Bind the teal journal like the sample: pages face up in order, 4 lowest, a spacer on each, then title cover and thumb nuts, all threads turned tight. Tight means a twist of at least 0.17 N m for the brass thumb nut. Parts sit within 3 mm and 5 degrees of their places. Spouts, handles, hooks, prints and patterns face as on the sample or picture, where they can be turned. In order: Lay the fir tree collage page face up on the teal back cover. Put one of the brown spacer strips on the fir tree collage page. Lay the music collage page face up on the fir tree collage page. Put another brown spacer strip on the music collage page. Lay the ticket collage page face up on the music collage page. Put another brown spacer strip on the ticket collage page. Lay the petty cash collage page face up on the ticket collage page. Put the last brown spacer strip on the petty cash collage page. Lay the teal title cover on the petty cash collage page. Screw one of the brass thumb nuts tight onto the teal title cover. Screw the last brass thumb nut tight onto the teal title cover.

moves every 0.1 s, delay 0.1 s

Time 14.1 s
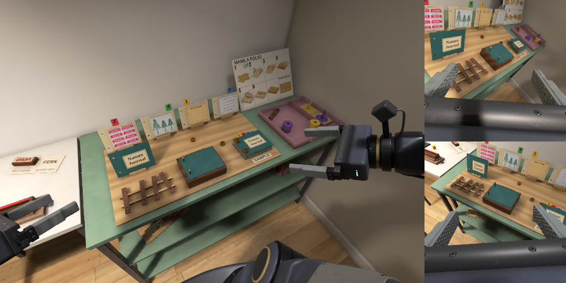C546 R551586331427548549552492585110e546536245 L420601305548534581586463465110e429537205

hold
B500497503
B501490509
B502480519
B503469528
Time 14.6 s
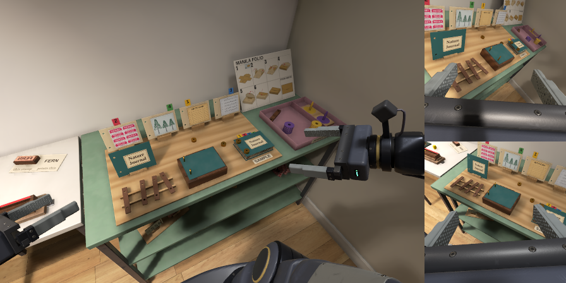C545 R548583330427548548551491586110e543534244 L417598303547534582586463466110e427535203

B504459537
B506451545
B507444552
B508438557
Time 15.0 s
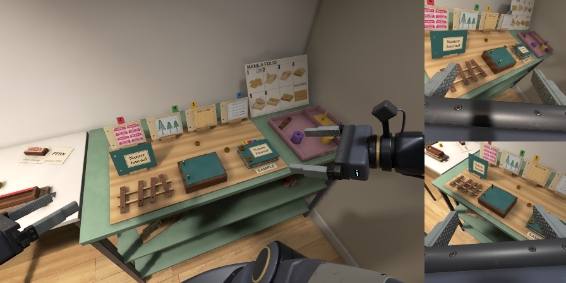C545 R552586333427548548550491586110e545537245 L421601306546534582587463466110e429538206

B508434561
B509432563
B509430565
B509432563
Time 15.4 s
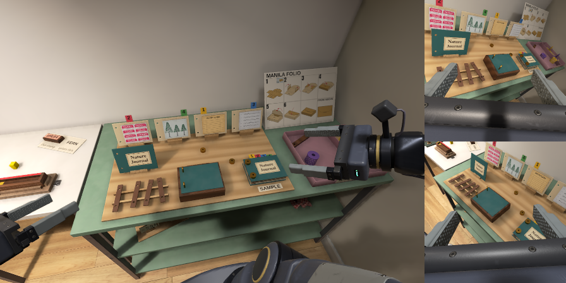C546 R551586332426548547549492587110e544537243 L420601303545534582587463467110e428538203

B509434561
B508439557
B507443553
B506450546
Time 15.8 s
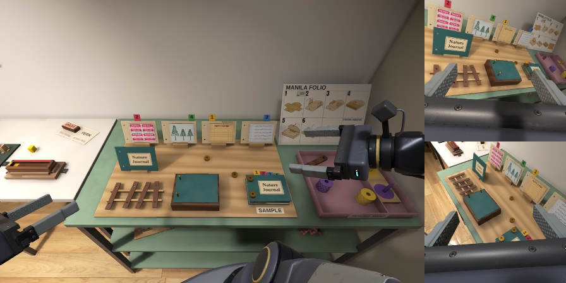C546 R553591327427548548550492586110e545541239 L421606300546534582587463466110e429542200

B504458538
B503468530
B502477521
B501487512
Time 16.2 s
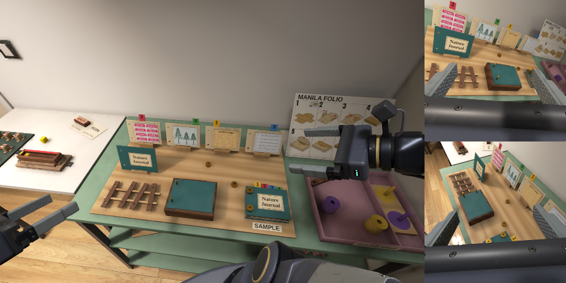C545 R551586330427548549552492585110e544536244 L419600305548534581586463465110e428537204

hold
hold
hold
hold
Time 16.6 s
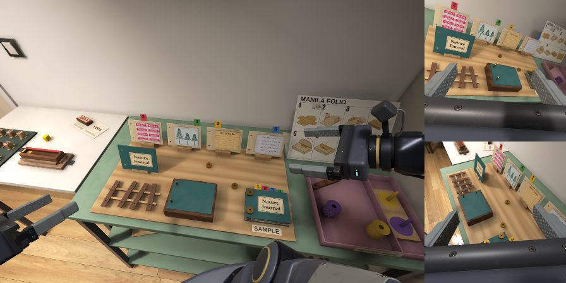C545 R552586332427548549552492585110e546536246 L420601307548534581586463465110e429537207

hold
R496503505500499500500
R491507512499498500460
R483512523498497500460
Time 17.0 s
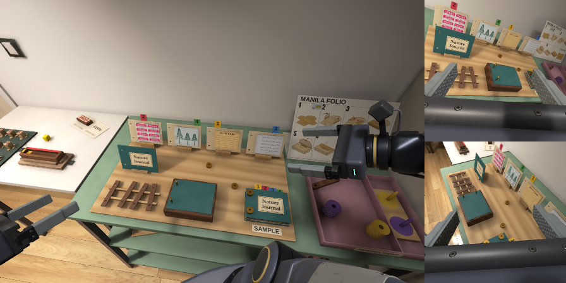C545 R550587334427548548551492586110e546536247 L420601307548534581586463465110e429537207

R477517532498496501460
R473521537498495501500
R472522539498495501500
R471521540498495501460
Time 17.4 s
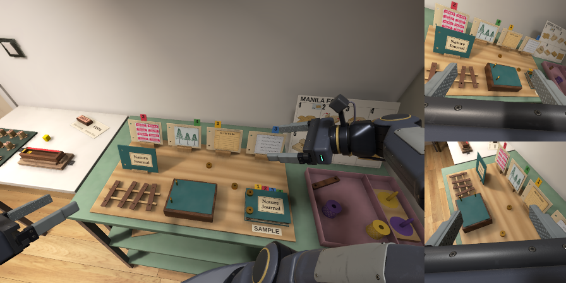C545 R541594347423549541545495589092e553535256 L420601307548534581586463465110e429537207

R471521540498495501466
R471521539498495500500
R471522540498494500500
R470522541498494501500
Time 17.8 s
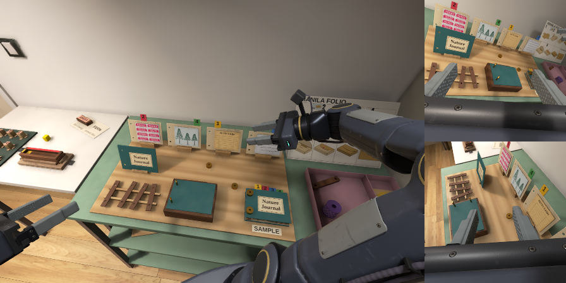C545 R528604364420550533538499593050e562535275 L420601307548534581586463465110e429537207

R471522541498495501500
R472521539498495501500
R472521539498495500500
R471522540498495500500
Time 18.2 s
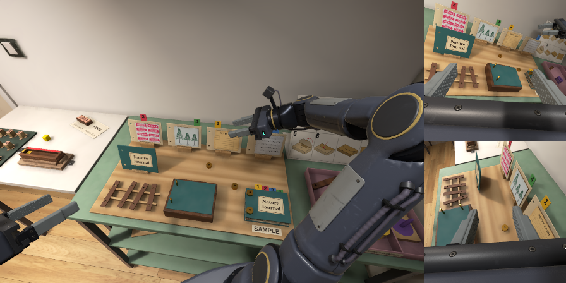C545 R516613381417550524530503595050e566540298 L420601307548534581586463465110e429537207

R471522540498495501500
R472521539498495501500
R471521539498495501500
R471521539498495501500
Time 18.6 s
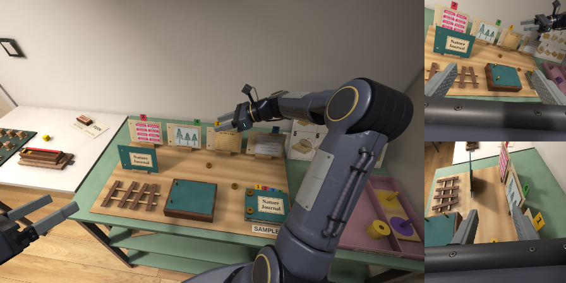C545 R504622397415550515522507597050e564550320 L420601307548534581586463465110e429537206

R473520537498495501500
R478516531498496500500
R484512523499497500500
R492505511
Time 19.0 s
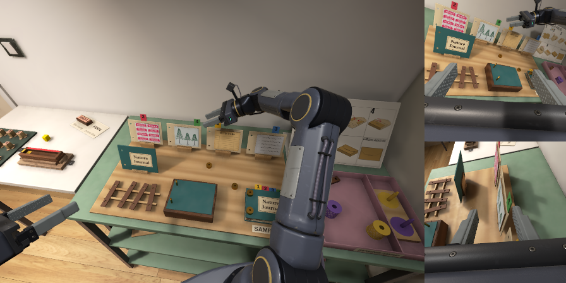C545 R494630410414550508515510598050e558564337 L420601307548534581586463465110e429537206

hold
hold
hold
hold
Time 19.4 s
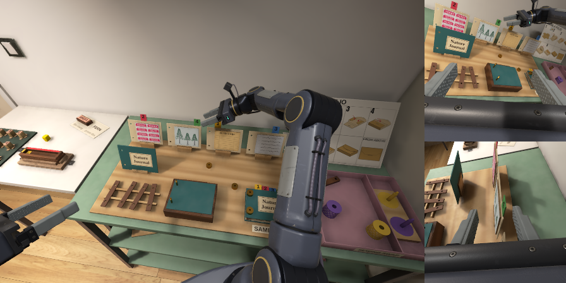C545 R492631414413550507514510599050e556568340 L420601307548534581586463465110e430537206

hold
hold
R500498498
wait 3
R498501500
R495502500
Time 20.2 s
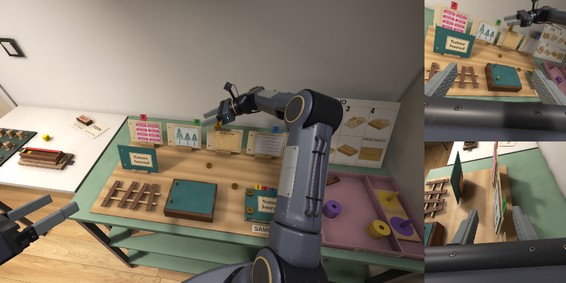C545 R492631413413550507514510599050e556567340 L420601307548534581586463465110e429537206

R490504500
R487506499
R485508500
R486508500
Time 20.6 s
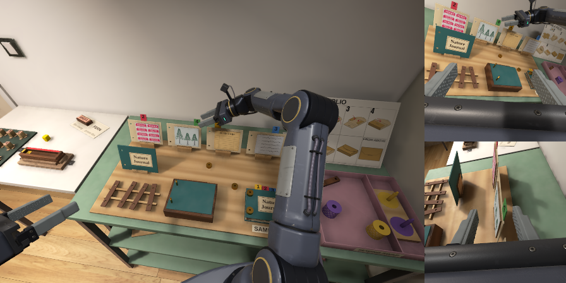C545 R489633414413550507514510599050e554568341 L420601307548534581586463465110e429537206

R488506500
R491504500
R495502499
hold
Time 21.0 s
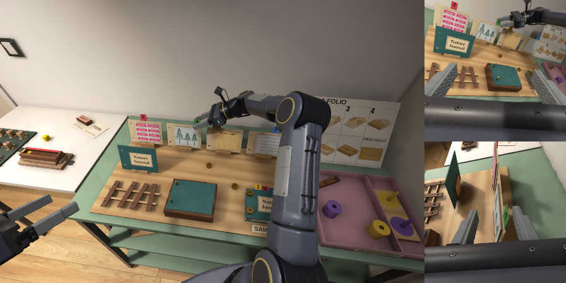C545 R483636414413550507514510599050e552570343 L420601307548534581586463465110e430537206

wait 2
R501499499500500500460
R500499499500500500460
R500499499500500500460
hold
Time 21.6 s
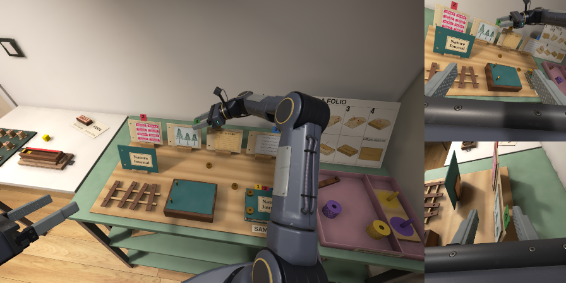C545 R483636414413550507514510599050e552570343 L420601307548534581586463465110e430537206

R501499499500500500460
R501499499500500500470
hold
hold
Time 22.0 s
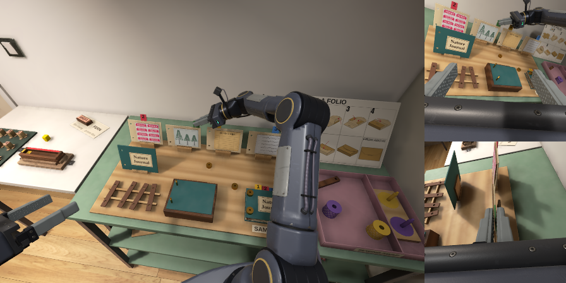C545 R483636414413550507514510598002e552570343 L420601307548534581586463465110e430537206

R500499499 L500501500
R500497500 L500504501498499501500
R500494500 L501511504496499502500
R500489498 L501518508493499503500
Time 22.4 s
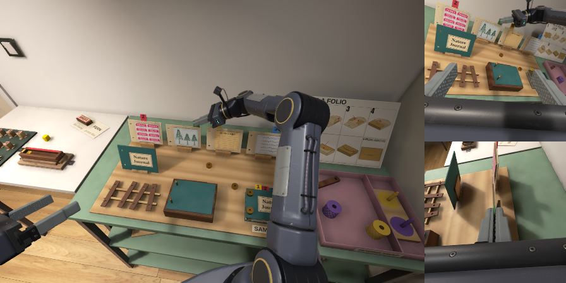C545 R483636414413550507514510598001e552570343 L420602307547536581587463466110e429537207

R499483492 L501524512491499504500
R498478485 L500526513491498505500
R498475478498500500500 L500527513491498505460
R499477472495500501500 L501528512491498506460
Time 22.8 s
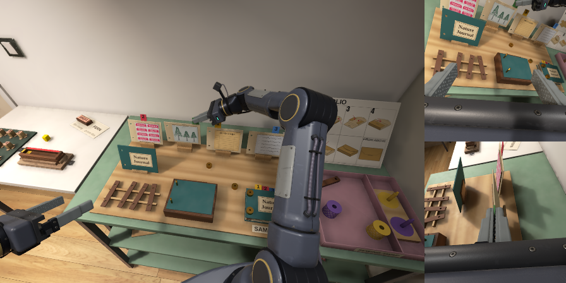C545 R483629410413550507514511598001e552566340 L420612313543548577589464473110e425537212

R501484472491500501500 L501527512491498506460
R504491475487499502500 L502527512492497507460
R505496477484499502500 L502528513492498507460
R507499479482500503500 L502528513492498507460
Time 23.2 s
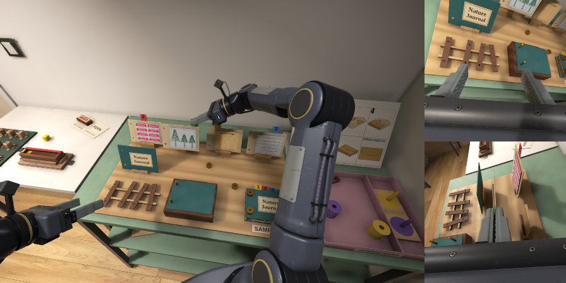C545 R483623400412548499513525596001e554559333 L420624319535561571593470480071e420536221

R507500478481500503500 L503527514493498508464
R507501479482500503500 L504527513494498509500
R507500479482500502500 L506527513495498509500
R507500479481500502500 L506526513495498509500
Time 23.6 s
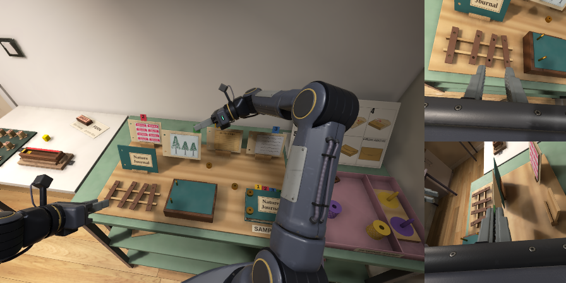C545 R486623391411543488512550586001e556558333 L422636325526572565597479485028e415537232

R507500479481499503500 L508526514496498510500
R507501479481499503500 L509525515497499510500
R507504480482500503500 L511524514498499509500
R507507481482500503500 L512521514499498508500
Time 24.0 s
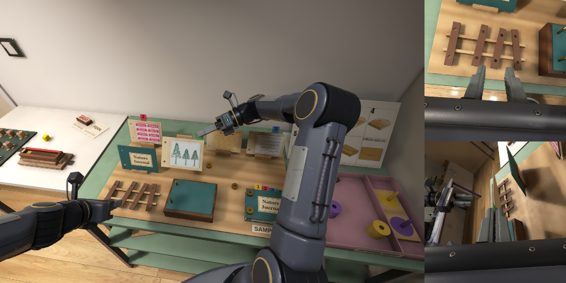C545 R488624383409536477510570571001e557559333 L425646330515578561599490487028e412540245

R507511481482500502500 L514518514501498507500
R507514482482500502500 L517513517504497506500
R507517481481500503500 L518507519506497504500
R508518482481499503500 L520500520508496502500
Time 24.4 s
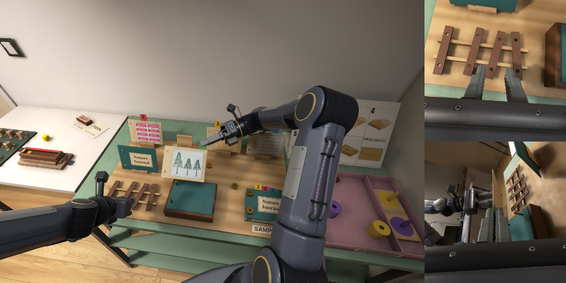C545 R492629375408524469507588547001e559563335 L432655338504577563600502491028e403548257

R508518483482500503500 L519496519510496500500
R508518483482500502500 L519493518511496499500
R507518482481500502500 L517493516510497498500
R507517483482499503500 L516494514509498498500
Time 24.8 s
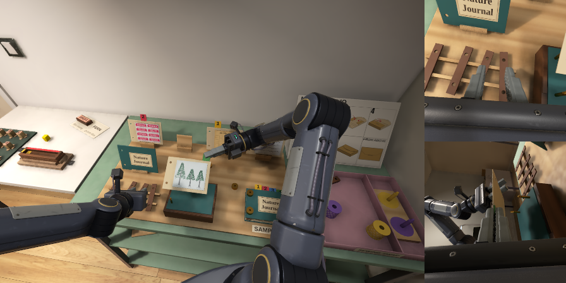C545 R495637368407511464504598521001e561569340 L440653346501568573600503497028e398556267

R507517484483500503500 L512501510507498498500
R506516486484500502500 L506510505504499498500
R505515490488500501500 L502517501502499499500
R503514494492500501500 L500520500
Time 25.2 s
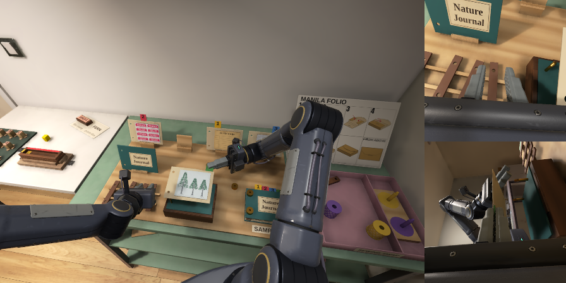C545 R498644362407498463500600496001e563577344 L444655350501562578600500499028e396563274

R502511497496500501500 L500519499
R501508499 L500515499
R500504500 L500509498
hold
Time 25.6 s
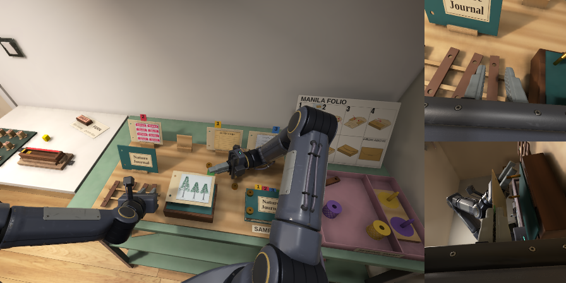C545 R499649362407495463499600491001e563583346 L444663351500562579600500500028e394571280

L499501499
hold
hold
hold
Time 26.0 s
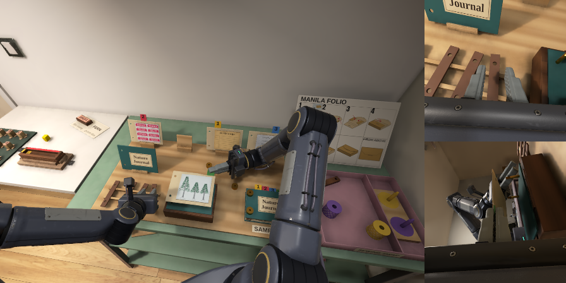C545 R499649362407496463499600491001e563583347 L444663351500562579600500500028e393572281

L500499498
L500498498
L499498498
hold
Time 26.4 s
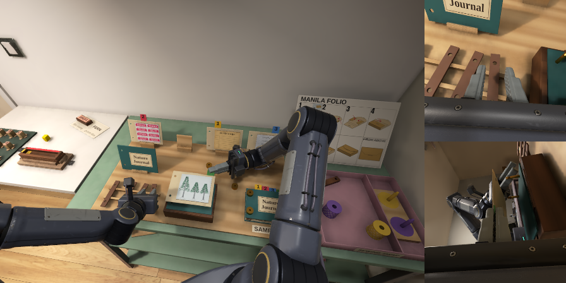C545 R499649362407496463499600491001e563583347 L444663350500562579600500500028e393572281

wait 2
R500501498 L500500499
R500503498501500499500 L500501499
R500506498 L500503499
R499508498501500499500 L500504499
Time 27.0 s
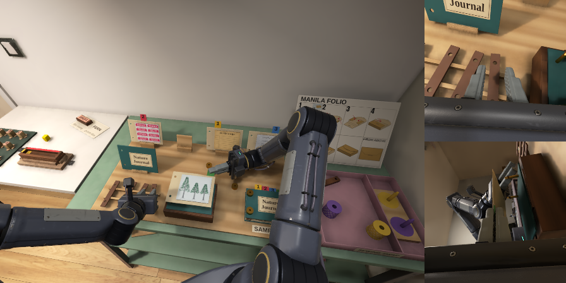C545 R499650362407496463499600492001e563583347 L444663350500562579600500500028e393572280

R499510498501500500500 L500505499
R500509499502500500500 L500505499
R500508500504500499500 L500504499
R500507500508500499500 L500504499
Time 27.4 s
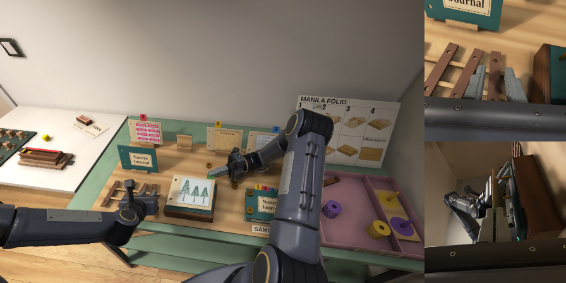C545 R499654361407497463500600493001e563586348 L444666350500562579600500500028e392574282

R500507499512500498500e503498498 L500505499501501500500
R500506499514500498500 L500505499
R500505499516500498500 L500504499
R500504499516500498500 L500504499
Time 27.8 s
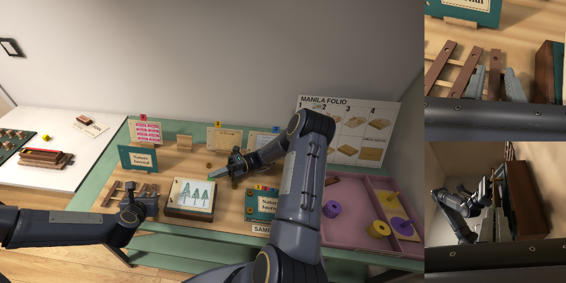C545 R499657361407505463502600508001e564585347 L444668350501561579600500499028e391577283

R499503499516500497500 L500505499
R499502498515500497500 L500505499
R500501498513500498500 L500503499
R500501498510499499500 L500502499
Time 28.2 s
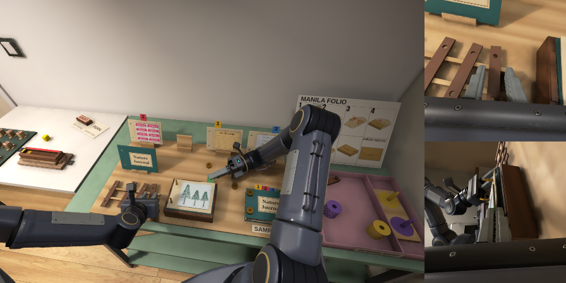C545 R498659361408517466505595531001e564580345 L444670350501561579600500499028e391579284

R500500499506499499500
L499500499
R500500499 L499500499
hold
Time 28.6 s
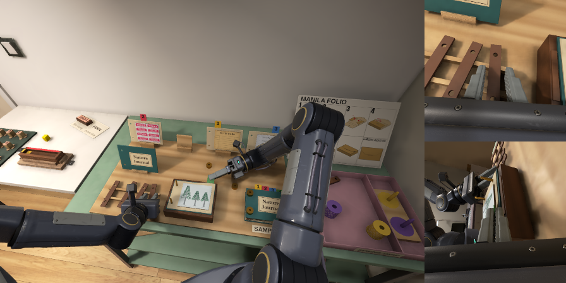C545 R499659361408521467506591540001e564578344 L444670350501561579600500499028e391580284

R500500499500500500512 L500499499500500500488
L500499499
hold
hold
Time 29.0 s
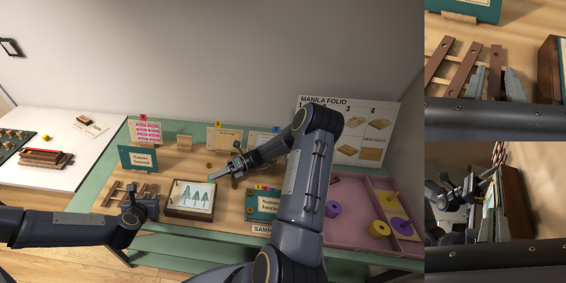C545 R499659361408520466506592540002e564579344 L444671350501561579600500499028e391580284

hold
hold
R500499499
R503498500 L500498499500500500497
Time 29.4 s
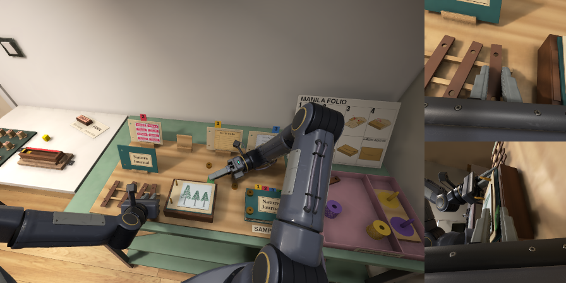C545 R499659361408521467506592540013e564579344 L444671350501561579600500499018e391580284

R507497502 L500496499
R514495504 L500493499
R519491506 L500491499
R522481508502500500500 L503488499
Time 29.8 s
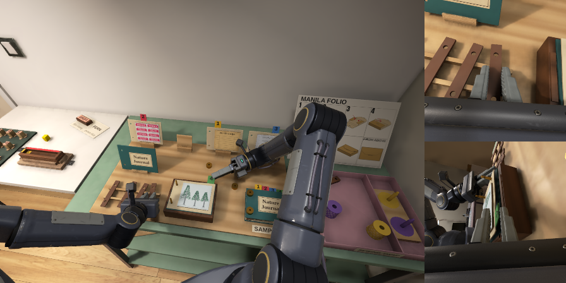C545 R503658363408521467506592540013e565578344 L444669350501561579600500499018e391579284

R525473510504500499511 L506487498500501500500
R528465515507500499500 L511485498500502500500
R530461519510500499500 L513484498501502500500
R531459521513500498500 L515483497501502500500
